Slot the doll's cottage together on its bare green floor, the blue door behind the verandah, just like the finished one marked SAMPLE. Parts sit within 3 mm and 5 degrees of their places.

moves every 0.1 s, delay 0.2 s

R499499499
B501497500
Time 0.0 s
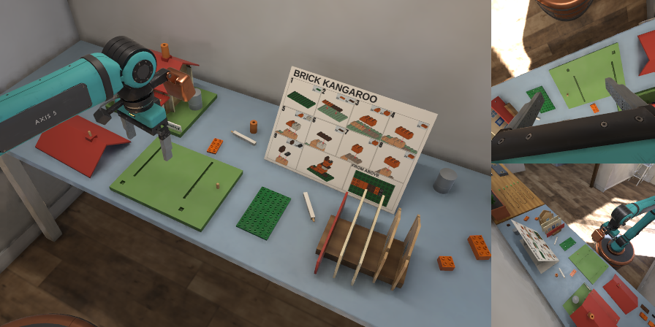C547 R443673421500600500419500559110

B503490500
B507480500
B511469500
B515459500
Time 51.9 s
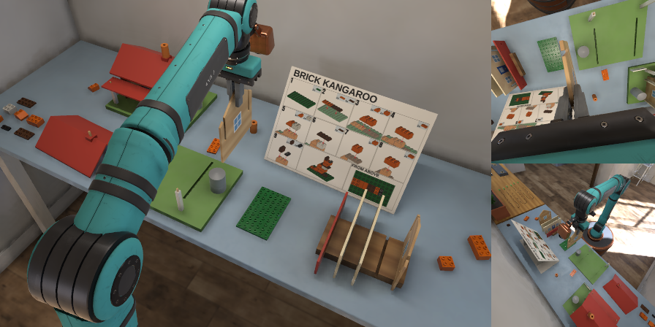C547 R490659444501600500411501545005

R450556511
R463564508
R477565504
R487560502
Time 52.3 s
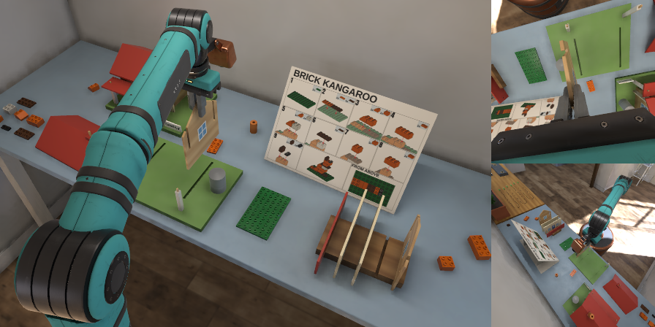C547 R469674449501600500411501546005

R495549500
R499538498
R500526498
R500516498
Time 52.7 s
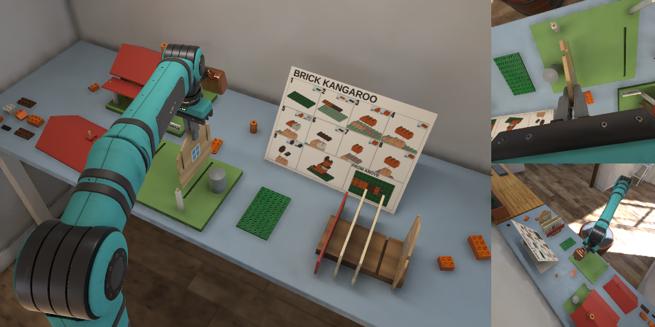C547 R464695450500600500411500546005

R500507499
hold
hold
hold
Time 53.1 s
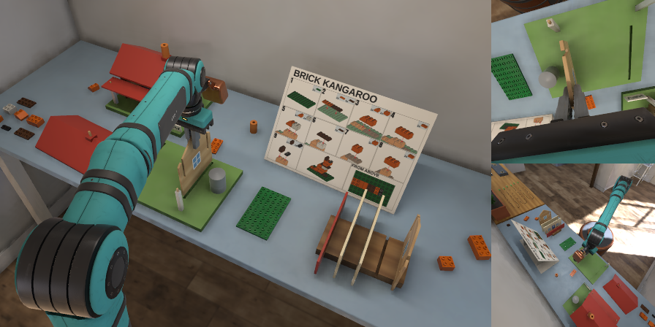C547 R464702450500600500411500546005

hold
hold
R501498497
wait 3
R501499499
R501500499
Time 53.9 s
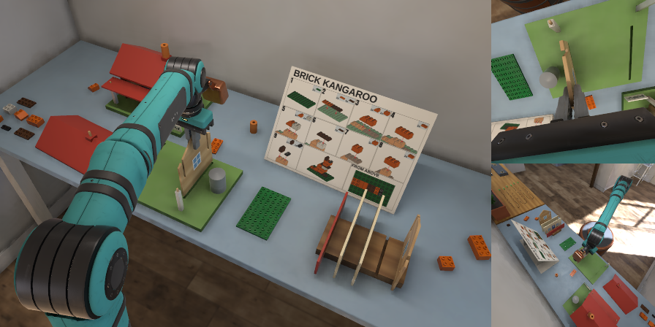C547 R464701450500600500411500546005

R501502499
R501504499
R501505499
R501505499
R500504499
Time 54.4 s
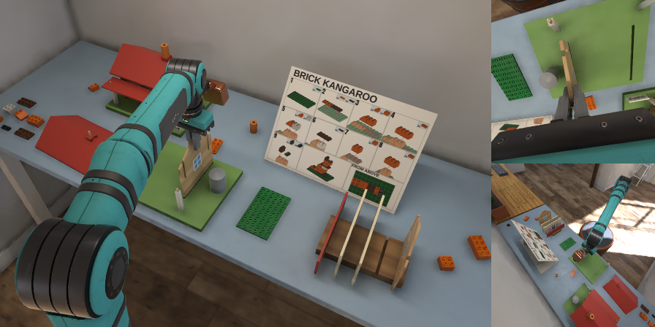C547 R464703450500600500411500546005

R500504499
R500498499
hold
hold
hold
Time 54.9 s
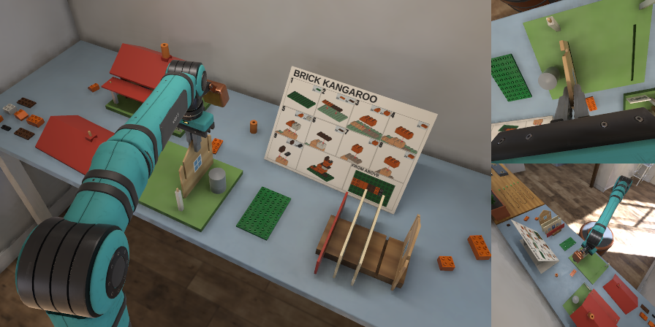C547 R464704450500600500411500546005

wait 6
R499499499
R499501499
R500504499
R501505498
R501506498
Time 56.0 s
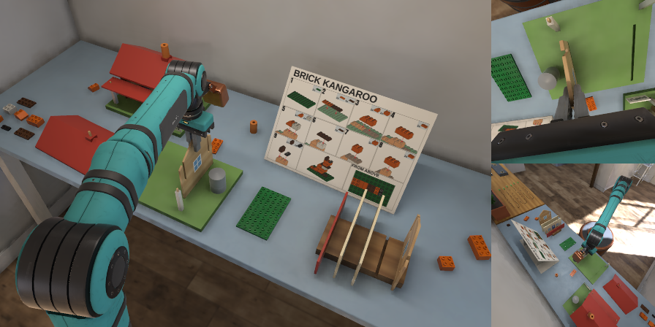C547 R464704450500600500411500546005

R500504498
hold
R500498499
hold
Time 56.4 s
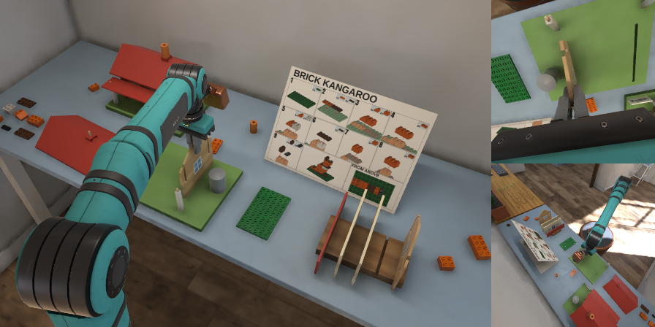C547 R464706450500600501411500546005

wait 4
R500499499500500500509
R500499499500500500510
R500499499500500500506
hold
hold
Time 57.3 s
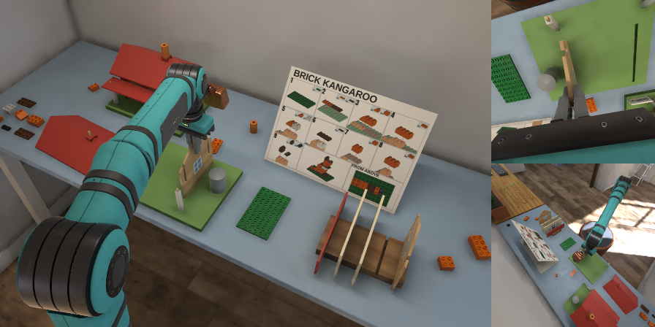C547 R464706450500600500411500546005

hold
hold
hold
hold
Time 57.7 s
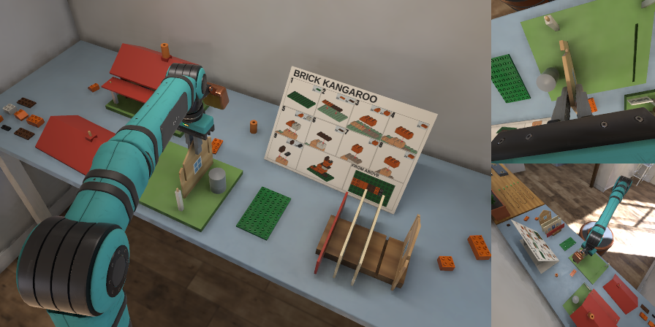C547 R464706450500600500411500546011

hold
hold
hold
hold
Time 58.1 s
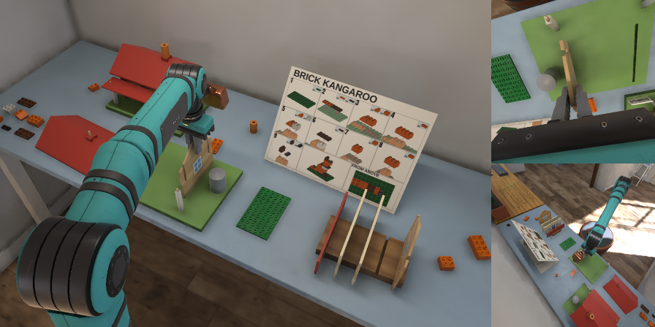C547 R464706450500600500411500546011

hold
R500492498500500500511
R500485498
R500472498
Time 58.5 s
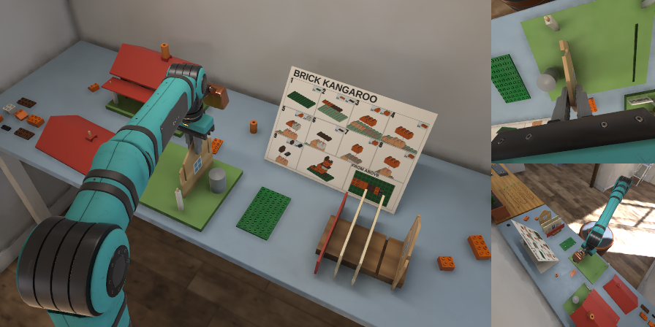C547 R464706450500600500411500546011

R501463499
R504460497
R510464494500500500506
R524471487
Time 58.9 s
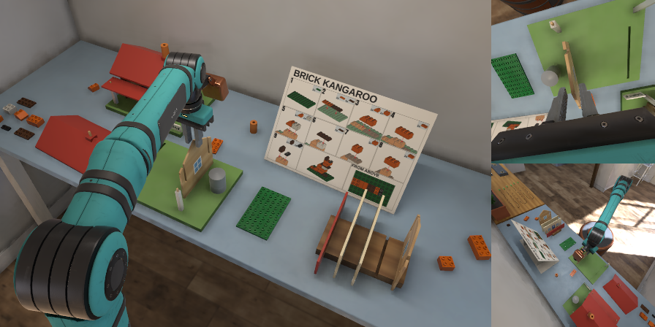C547 R464696450500600500411500546022

R539477479
R555481470
R564484465
R569487462
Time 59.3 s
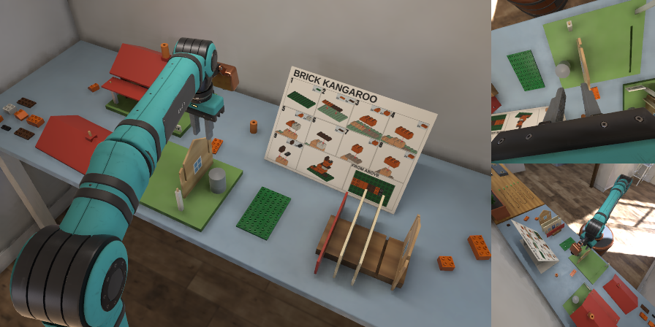C547 R474687445500600500411500546028

R570490462500499500500
R570491462
R570492462500499499500
R570493462
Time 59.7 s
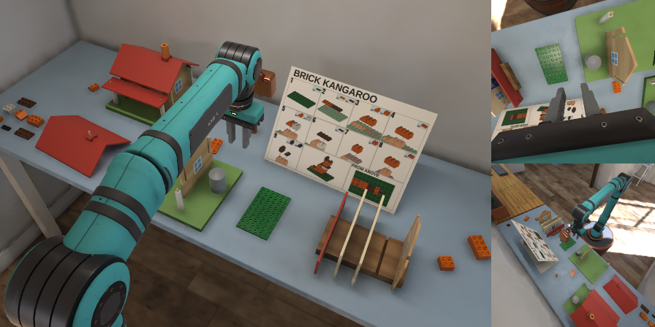C547 R498682432499600500411499545028

R571494462
R571494462
R571495462
R571496462499499499500
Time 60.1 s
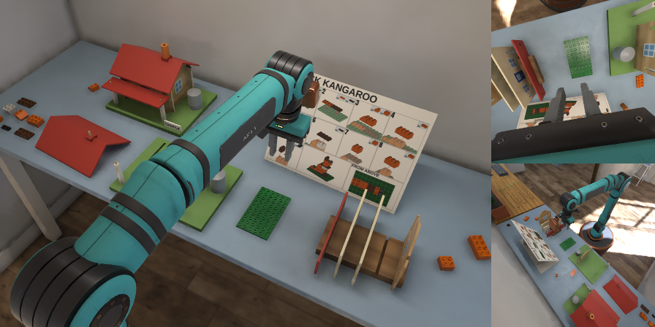C547 R524680419499600501411499545028

R571497462
R571498462
R570498462500499499500
R570499462
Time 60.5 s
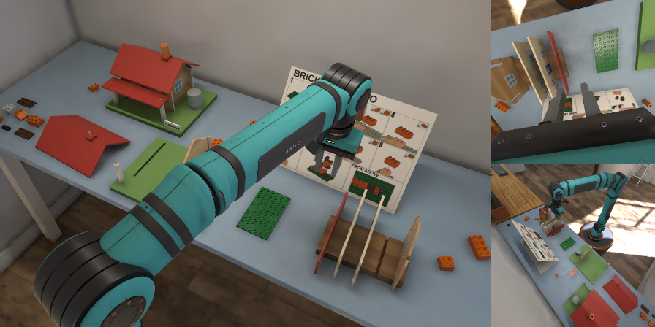C547 R549679406499600500410499544028

R570500462
R568502464
R564504466
R556507471
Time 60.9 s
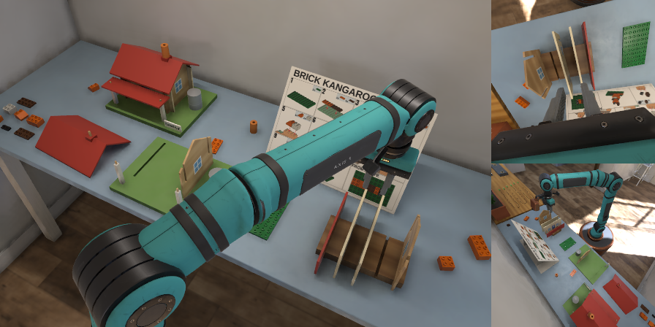C547 R575679393499600501410499544028

R546510475
R532514482
R521517489
R509516495
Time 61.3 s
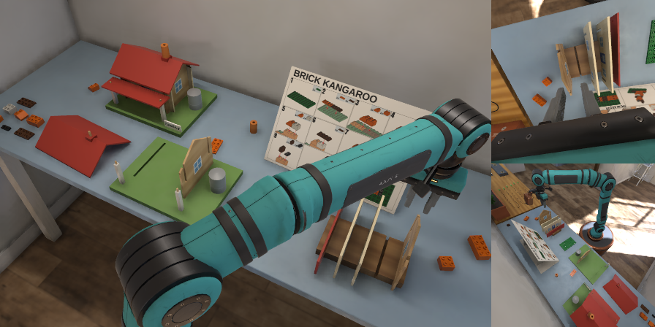C547 R595682383499600501410499544028

R503513498
hold
R499502500
hold
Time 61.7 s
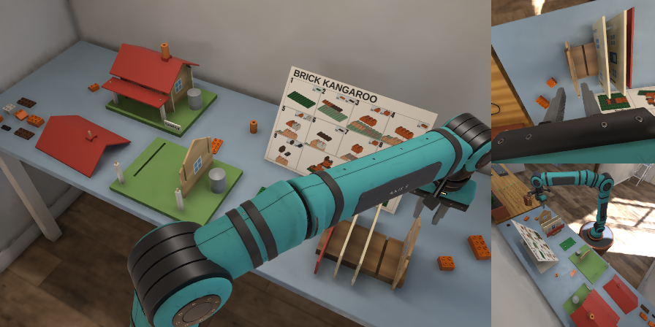C547 R599688381500600500410500544028

R499499500
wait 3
R498499500
R497499501
hold
hold
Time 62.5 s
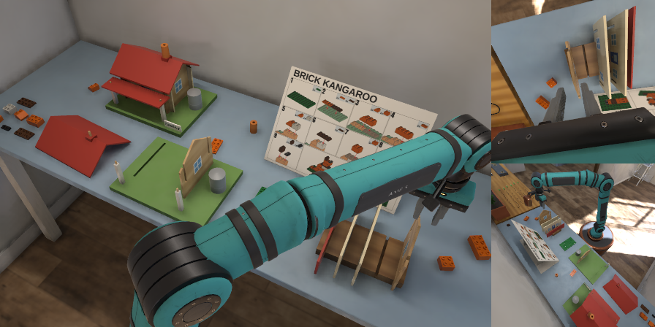C547 R599688381500600500410500544028

hold
R498504500
R498511500
R498523500
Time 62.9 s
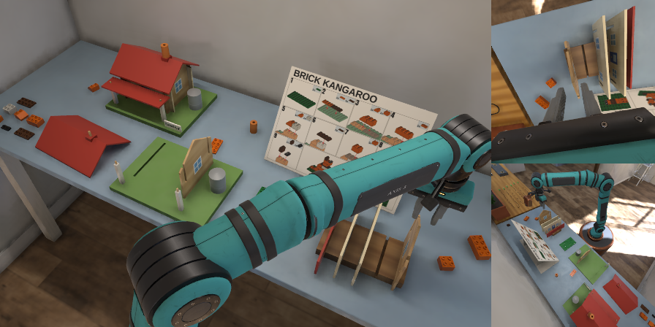C547 R598688381500600500410500544028

R498531500
R498534500
R498531500
R499523499
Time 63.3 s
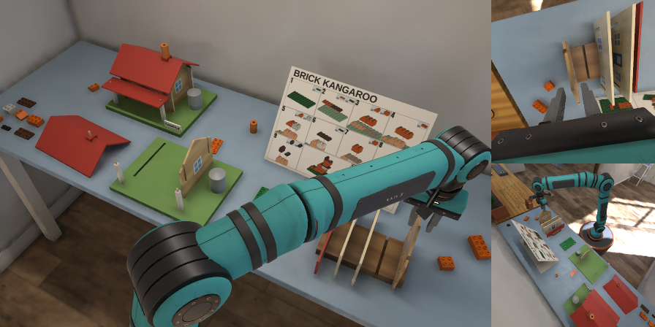C547 R598697381500600500410500544028

R499515499
hold
hold
hold
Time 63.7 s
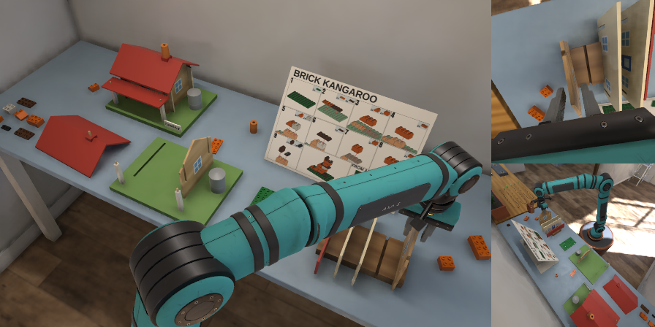C547 R598706381500600500410500544028

R498499500500500500472
hold
hold
hold
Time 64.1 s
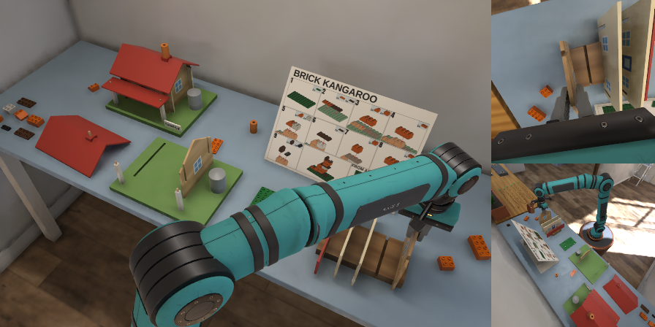C547 R598706381500600500410500544005

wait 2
R499492500
R499484500
R498469500
R496457501
